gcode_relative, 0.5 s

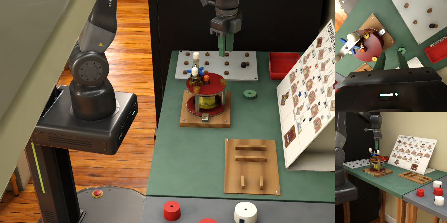R 469 163 173, 0 -1 -100, 42 91 -1, 32. Base. Camera 729 -1367 1041, -24 78 -58, 96 26 -4

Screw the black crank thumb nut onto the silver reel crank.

G91 G1 X19.8 Y96.5 Z-58.8 A0.3 B0.3 C36.1 S32.5
